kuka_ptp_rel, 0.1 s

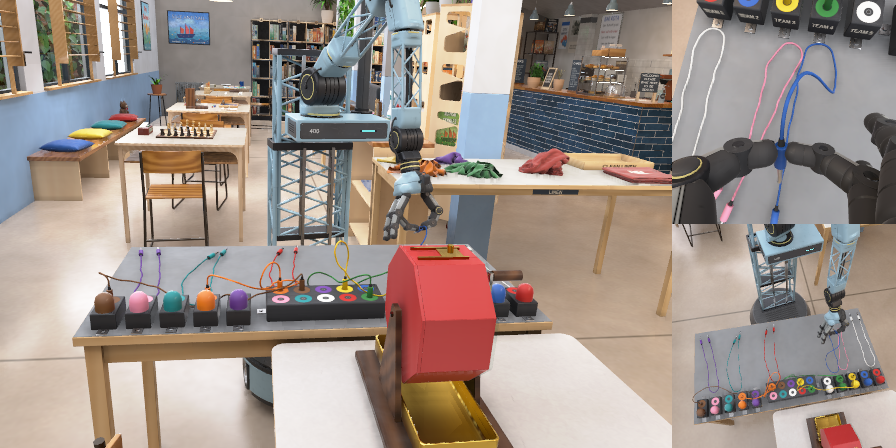R joints -18 44 -1 129 11 -17 98, 635 152 126, 41 5 -91, -2 -100 -7, 6, tips 0 -19 157, 30 94 176, 0 11 159, -30 95 177. Torso joints 641. Base. Camera 1984 -549 614, -91 29 -31, 30 95 4

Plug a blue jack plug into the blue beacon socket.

PTP_REL {A1 1.97, A2 0.19, A3 1.66, A4 -0.05, A5 -1.65, A6 -2.84, A7 0.28}
GRIP(0.0)
